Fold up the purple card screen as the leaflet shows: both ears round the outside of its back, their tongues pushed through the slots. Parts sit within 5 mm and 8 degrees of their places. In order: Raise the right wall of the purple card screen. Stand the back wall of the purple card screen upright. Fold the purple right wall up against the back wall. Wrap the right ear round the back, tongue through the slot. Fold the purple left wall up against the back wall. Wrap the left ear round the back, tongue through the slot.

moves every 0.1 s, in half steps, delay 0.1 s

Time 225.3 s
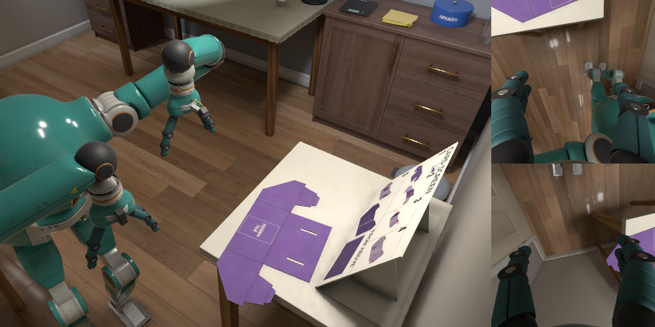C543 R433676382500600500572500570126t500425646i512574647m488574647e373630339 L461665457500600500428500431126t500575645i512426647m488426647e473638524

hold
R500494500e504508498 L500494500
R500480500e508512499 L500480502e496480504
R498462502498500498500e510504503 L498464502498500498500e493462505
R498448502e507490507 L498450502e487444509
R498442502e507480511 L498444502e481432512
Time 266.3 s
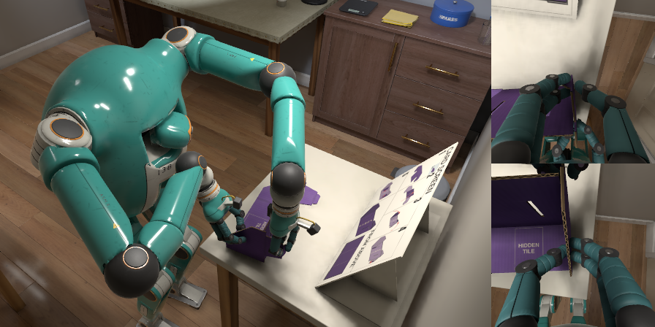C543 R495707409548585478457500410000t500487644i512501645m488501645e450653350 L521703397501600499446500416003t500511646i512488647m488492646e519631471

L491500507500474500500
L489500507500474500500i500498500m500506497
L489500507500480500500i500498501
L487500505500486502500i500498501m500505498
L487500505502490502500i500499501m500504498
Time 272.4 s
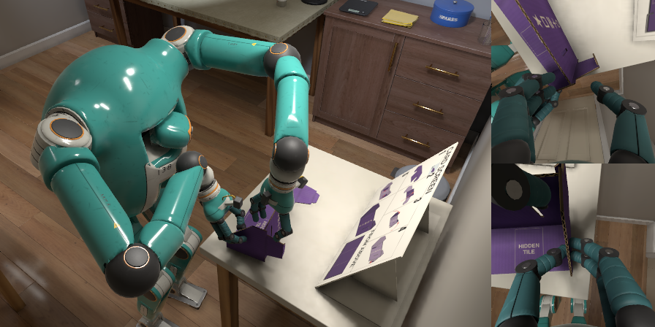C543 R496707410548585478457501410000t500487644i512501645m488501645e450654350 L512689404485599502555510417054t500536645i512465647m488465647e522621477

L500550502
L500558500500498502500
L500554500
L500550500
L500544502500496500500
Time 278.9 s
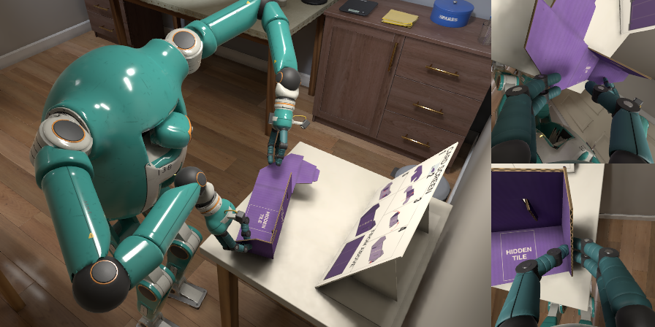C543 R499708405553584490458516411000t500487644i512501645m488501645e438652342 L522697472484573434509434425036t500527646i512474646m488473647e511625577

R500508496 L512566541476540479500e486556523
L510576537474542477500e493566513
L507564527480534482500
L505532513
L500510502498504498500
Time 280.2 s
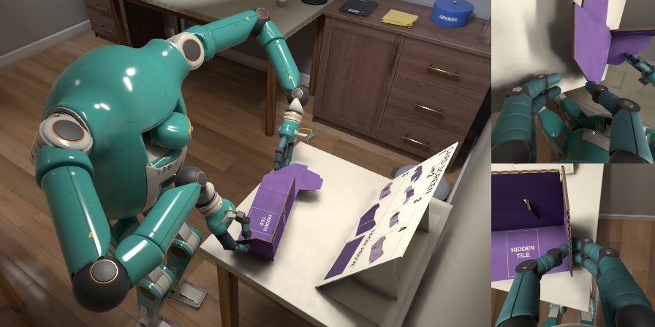C543 R499708405553584490458516411000t500487644i512501645m488501645e439652342 L525714481473562427474422443037t500527646i512474646m488473647e509639580

hold
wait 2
L486488501500494502500
L478478500500488502500t500499500
L491484487t500496499i500503500m500503500
L509496473t500492498i500506499m500506499
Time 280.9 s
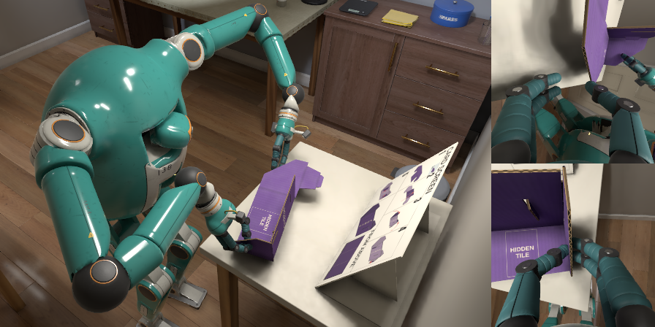C543 R499708404553584490457516411000t500487644i512501645m488501645e438652342 L522711480476562425477422442035t500526645i512475646m488474647e507636581

R500508500 L518502466t500485495i500511497m500512497
L516504465t500485495i500512496m500513496
L511504475i500509497
L508502485t500498500i500503500m500502500
L505500492t500502503i500500502m500499502
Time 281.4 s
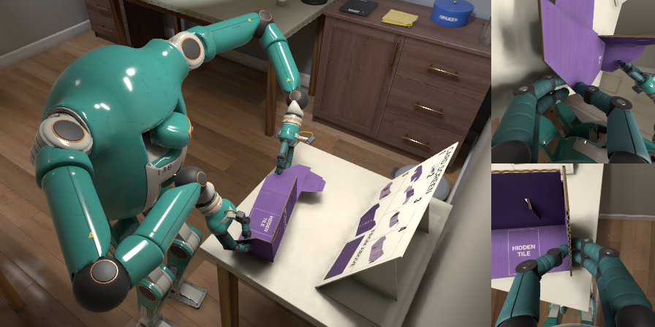C543 R499708405553584490457516411000t500487644i512501645m488501645e439652342 L525711473476562425477422442005t500510640i512487643m488488643e511640577

Lt500505504i500497503m500497503
Lt500503502i500499501m500499501
Lt500499500i500502500m500502500
Lt500496499i500503499m500504499
Li500504499
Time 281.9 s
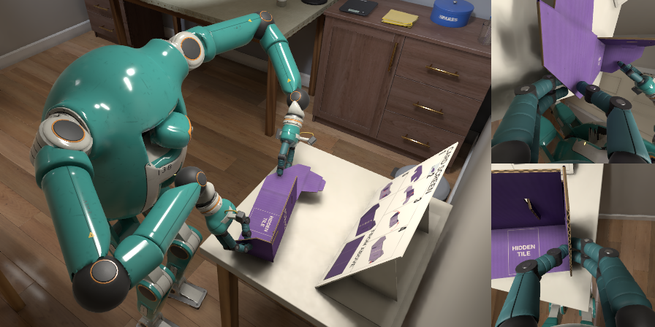C543 R499708405553584490457516411000t500487644i512501645m488501645e439652342 L526711472476562425477422442009t500513643i512487645m488487645e512641577

Lt500499500i500501500m500501500
Li500500501
Li500500501
hold
Lt500499500m500501500
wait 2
Lt500499500i500501500
hold
Lt500499500
Li500501500m500501500
Lt500499500
hold
Lt500498500i500501500
Lt500497499i500502499m500502500
Lt500496499i500503499
Lt500495499i500504499m500503500
Lt500495498i500504499m500504499
R500510502498498504500 L500502498508498497500t500494497i500506498m500505498
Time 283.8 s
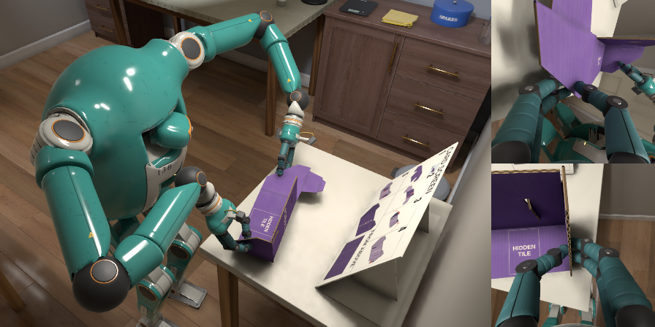C543 R499708405553584490457516411000t500487644i512501645m488501645e439652342 L526711472476562425477422442002t500509644i512490646m488491645e512641577

R503510508493496505500 L500504498521498490500t500493497i500507498m500506498
R505510513489496507500 L498504496528498485500t500492497i500507497
R507512515487496509500 L497506492530498483500i500507497m500507498
R506514517489494509500 L495508489530496483500t500491496i500508496m500508497
R506516517489494509500 L493508485528496481500t500491496i500510496m500509496
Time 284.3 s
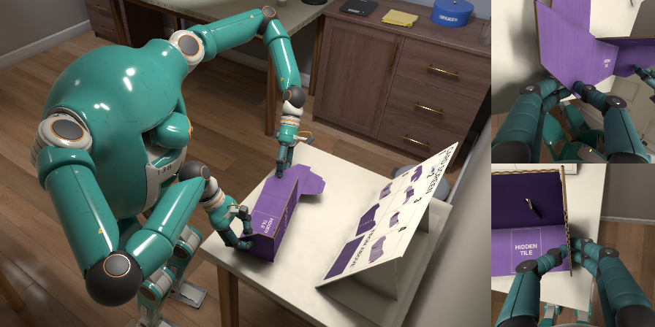C543 R501708407550585484460507409000t500487644i512501645m488501645e446652347 L525713472485579440471438427000t500508643i512490646m488491645e517634571

R505516515491496507500 L492498479527494477500t500490495m500509496e528490461
R503516508 L490484475527492475500t500489495i500511496m500510496
R502516504500498504500t500516493i500483490m500484491 L489474471525492470500i500511495
L486476464525492468500t500488494i500512495m500510496
L484480462524494464500t500487493i500513494m500511495
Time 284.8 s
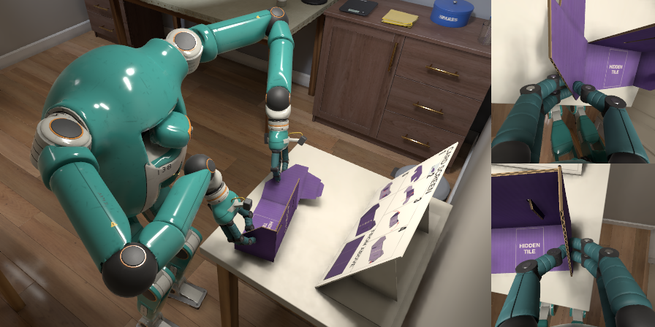C543 R501708409549585481462501408000t500487644i512501645m488501645e449652349 L523710467509592461464466413000t500507643i512491646m488492645e525634558

L482486460522494462500
L480492460520494460500t500486493i500514494m500512495
L480498458519496456500
L485502466514498463500t500485492i500515493m500513494e518528381
L496506481
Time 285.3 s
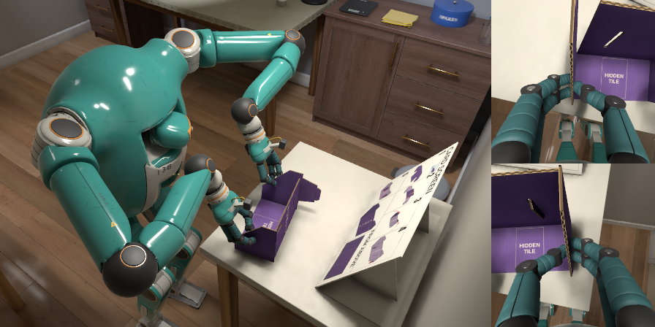C543 R501708409549585481462501408000t500487644i512501645m488501645e450652349 L518707457544587478461497408000t500507643i512492646m488493645e535641528

L503508494502500496500t500483491m500514494
L504510496i500516492m500515494
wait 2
Rt500512495i500486493m500488494
Rt500504499i500495498m500496498
Rt500499500i500501500m500501500
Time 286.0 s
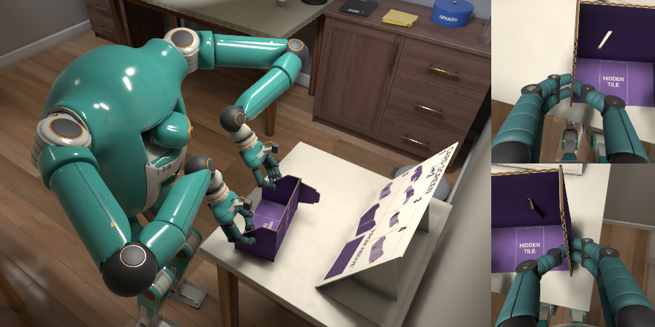C543 R502708409549585481462502408000t500487644i512502645m488502645e449652349 L519707456548586480462500408000t500506643i512492646m488492645e535641526

Rt500498500i500502500m500502500
R500512502t500497500i500503500m500503500
Rt500496500i500503500m500503500
Rt500487501i500518500m500519500
Rt500489501i500522500m500521500
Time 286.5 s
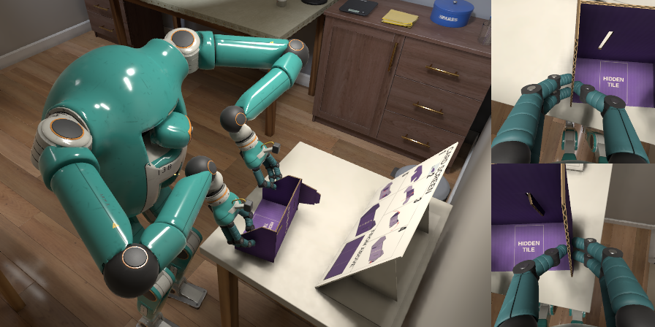C543 R501709409548586481462501407012t500480645i512509646m488509646e450653349 L519707455548585480461500408000t500506643i512492646m488492645e535641526

Rt500494501i500517501m500515501
Rt500500501i500507501
R500500498t500501500
R500484498501500506500i500499500 L500510500
R500464496505500513500 L500512500
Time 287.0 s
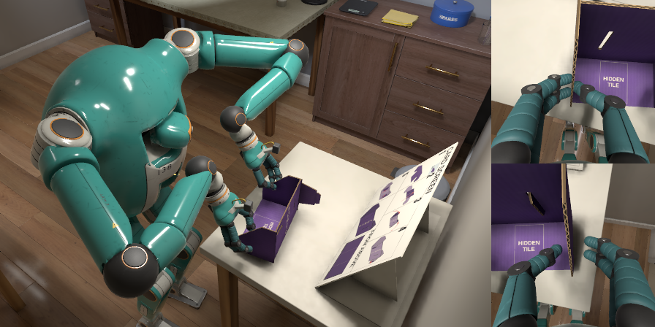C543 R501708409547587482462501407032t500475645i512525647m488524647e450652349 L519707455548585480461500408000t500506643i512492646m488492645e535641526

R498442496510500521500 L500512500500502502500
R498428500513500527500 L500514502
R509424507508496521500 L500514502502502502500
R525432513503490512500
R546448521501478510500
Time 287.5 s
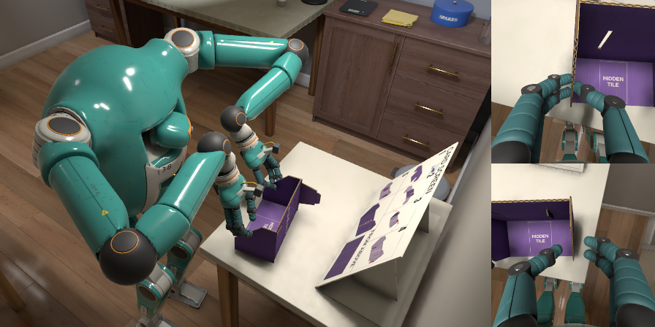C543 R503690410531594489465501406032t500475645i512524647m488524647e452639349 L519707455548585479460500408000t500506643i512492646m488492645e535641527

R565462529499466512500
R577478536499460514500
R582488541498460516500t500504500i500496500m500495500
R582496547499460514500i500495500
R579500550499460514500t500504500i500495500m500494500
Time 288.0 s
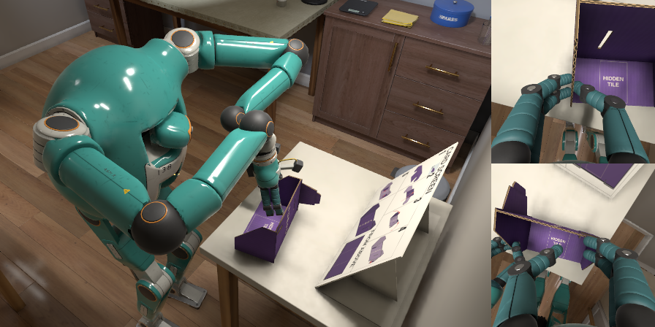C543 R522684421520598497500497400027t500478645i512521647m488521647e466634363 L519707455548585479460500408000t500506643i512492646m488492645e535641527

R577506552499460514500t500504500i500495500m500494500
R575508556499458514500t500504500i500495500m500494500
R568514559499458512500t500504500i500495500m500494500
R562522565499460512500t500504501i500495500m500494500
R551530570499462514500t500504501i500495500m500495500 Lt500484492i500517491
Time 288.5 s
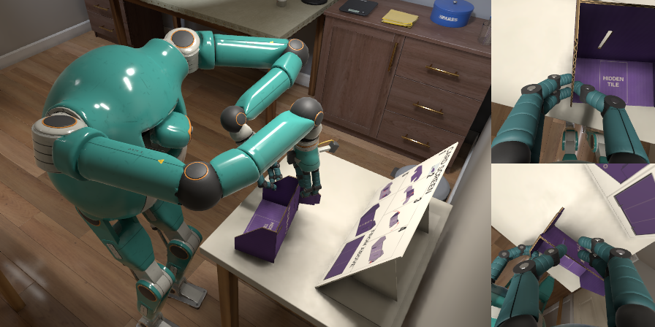C543 R539686436508600501535498406015t500483645i512515647m488514647e478634383 L519707455548585479460500408000t500506643i512492646m488492645e535641527

R543530567499464512500t500505500i500495500
R526520541499476506500t500503499i500498499m500497499
R511508513t500508497i500494498m500494498
Rt500503499i500498499m500498499
R502502498t500506498i500496499m500496498
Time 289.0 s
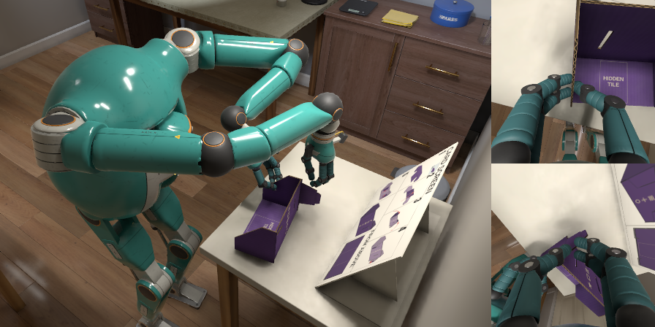C543 R547691447500600501554501416000t500491644i512508646m488507646e484635406 L519707455548585479460500408000t500506643i512492646m488492645e535641527

R502502498500500500500t500498501i500501501m500503501
hold
Rt500497502i500502501
hold
hold
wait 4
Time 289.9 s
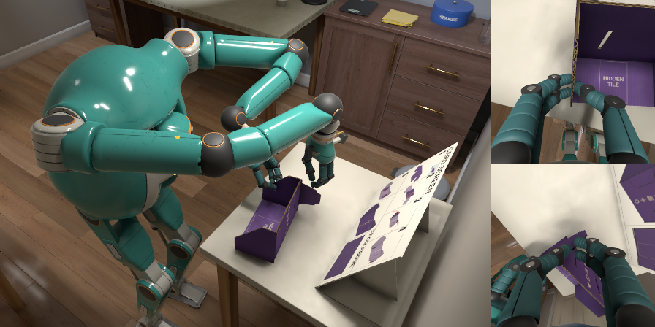C543 R547691447500600501554501416003t500489646i512509646m488509647e484635406 L519707455548585479460500408000t500507643i512492646m488492645e535641527

R503502492500498500500
R502508484498494500500
R501520488
R500532496
R500536500
R502534500
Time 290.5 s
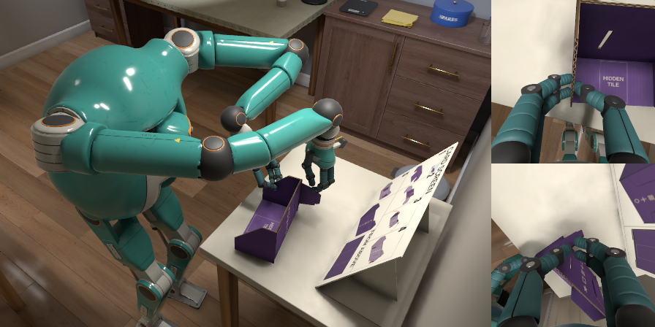C543 R547696445500600500556500417003t500489646i512509646m488509647e483638405 L519707455548585479460500408000t500507643i512492645m488492644e535641527

R502534498
R500532498500502500500
R502520500500508500500
R502506500500516500500
R502502500500518500500
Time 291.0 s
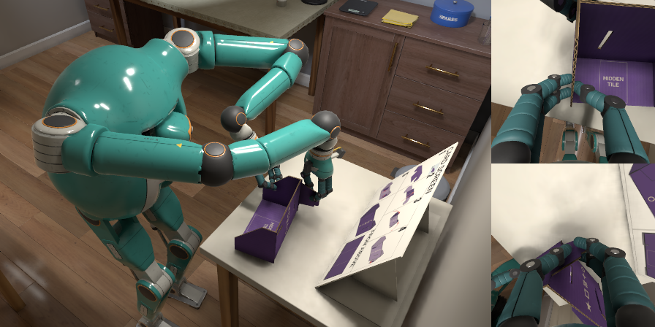C543 R547703445500600500553500415003t500489646i512509646m488509647e483641406 L519707455548585479460500408000t500507643i512492646m488492645e535641527

R502502500500520500500
R502502500502520500500i500501501
R502502500502520500500i500502501
R502502500500520500500
R502502502500518500500
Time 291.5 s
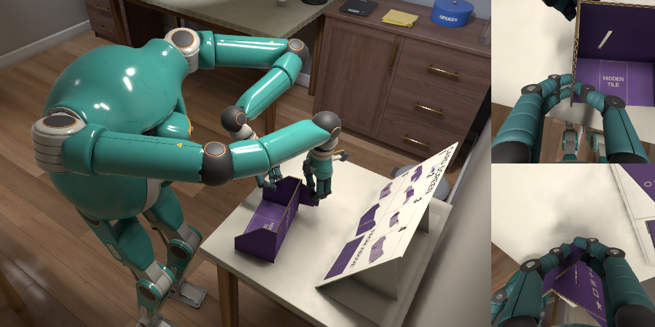C543 R547703445500600501536501407003t500489646i512509647m488511647e483641406 L519707455548585479460500408000t500507643i512492645m488492645e535641527

R502502500500518500500
R502502500500520500500m500498499
R502502500500520500500m500497499
R502502500500520500500
R502502500502520500500m500496499
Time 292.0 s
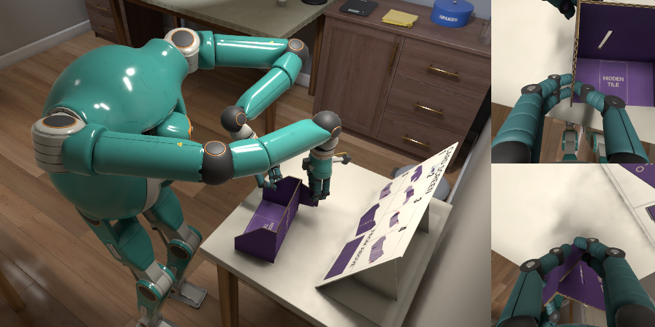C543 R548703445501600500519500402004t500489646i512509647m488512647e483641407 L519707455548585479460500408000t500507643i512492645m488492644e535641527

R502502500502520500500
R502502498500520500500m500495499
R500502500500520500500
R500502500500520500500i500503501m500494498
R500502498500520500500
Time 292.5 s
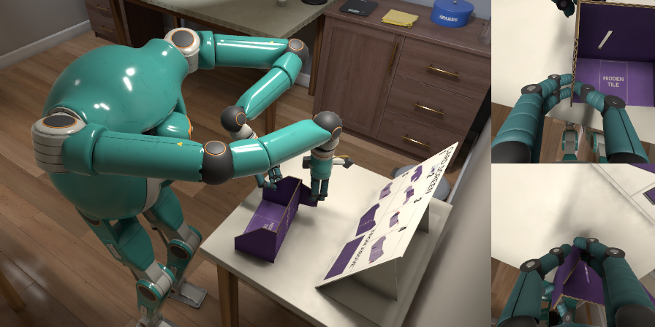C543 R548703445501600500500500400004t500489646i512509647m488512647e483641407 L519707455548585479460500408000t500507643i512492645m488492644e535641527

R500502500500518500500
R500502500500520500500m500493498
R500502500502520500500
R500502500502520500500i500504501m500492497
R500502500500518500500
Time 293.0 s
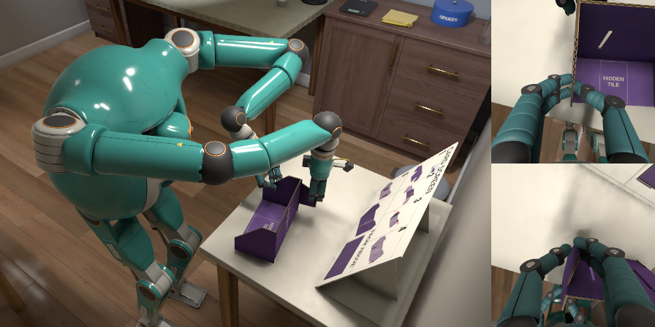C543 R548703444501600501484501401004t500489646i512508646m488512647e483641406 L519707455548585479460500408000t500507643i512492645m488492644e535641527

R500502500500516500500
R500502502500512500500i500505501m500492497
R500502502
Ri500506502m500491497
Ri500506502
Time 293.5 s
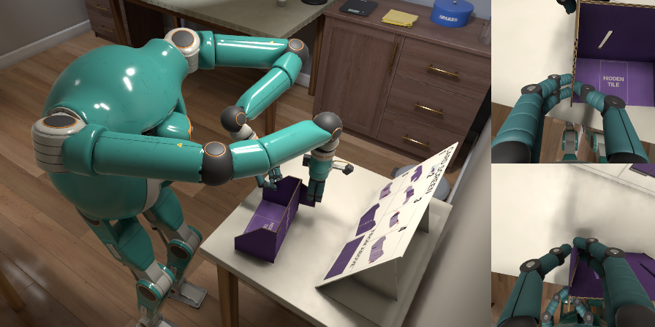C543 R548703444501600500472500404003t500489646i512508646m488511647e483641406 L519707455548585479460500408000t500507643i512492646m488492644e535641527

Rm500491496
hold
Ri500505501
Li500518490m500514494
R500500502502502500500
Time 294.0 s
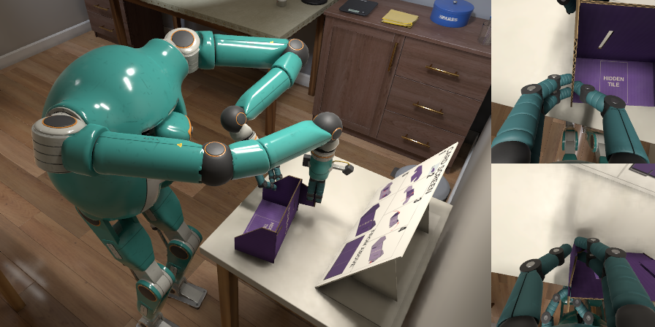C543 R548703444501600500472500404003t500489646i512510647m488509646e483641406 L519707455548585479460500408000t500507643i512492646m488492644e535641527

R496500502502512500500
R494500499500522500500
R492502499500524500500i500503501
R492502499500524500500
R492500499500520500500m500494498
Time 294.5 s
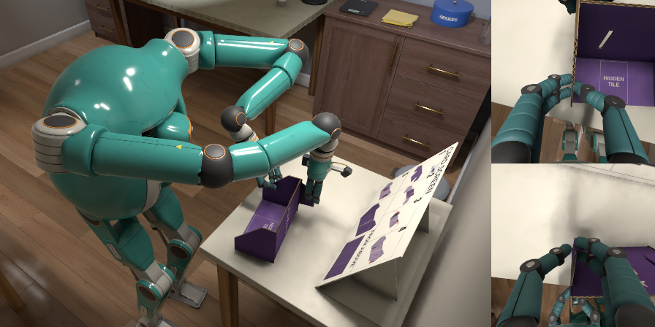C543 R547703443501600500458501409003t500489646i512511647m488508646e483641403 L519707455548585479460500408000t500507643i512493645m488492644e535641527

R492500503500514502500i500502501
R491502505500510502500
R489502509500506500500
R487502509502500500500m500496499
R487500509502492502500
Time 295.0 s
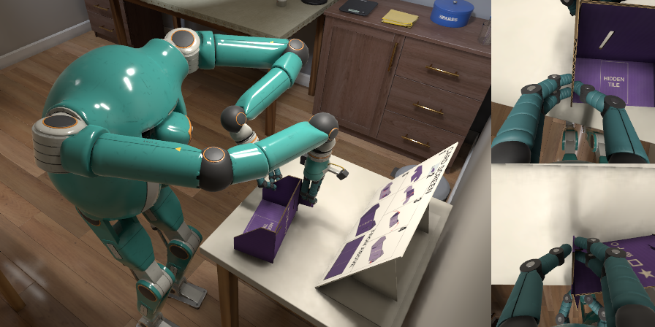C543 R545703443501600500448500414003t500489646i512511647m488507645e483642401 L519707455548585479460500408000t500507643i512493645m488492644e535641527

R489500507500486502500i500501501m500498500
R491500507500482500500i500499500m500499500
R491500505500480500500t500502499i500497500m500501500
R494502501500480500500i500496499
Ri500495499m500503501
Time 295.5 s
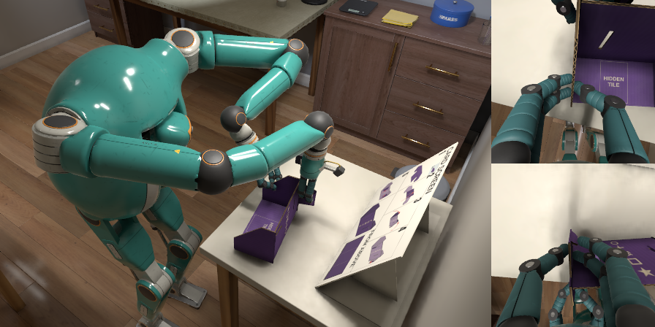C543 R543703445501600500461500408006t500487646i512514649m488506645e482642400 L519707455548585479460500408000t500507643i512493645m488492644e535641527

R500500498t500504498i500494498m500503501
Ri500498499m500503501
Rt500503499i500497499m500501500
Rt500507497i500494497m500495498
Rt500514494i500488495m500489496
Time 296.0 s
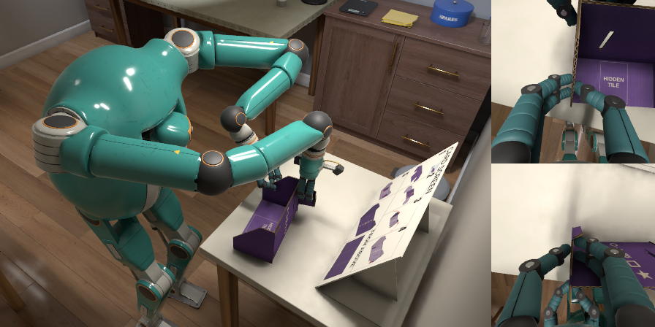C543 R543703445501600500464500407003t500489645i512509647m488508646e482642400 L519707455548585479460500408000t500507643i512493645m488492644e535641527

Rt500520490i500485493m500485494
Rt500519490i500485493m500488494
Rt500520489i500485493m500488494
hold
R502500502500496500500t500510495i500492497m500494497
R503500506500492500500t500499500i500500501m500500501
R508498505500498500500t500498500i500501500m500501500
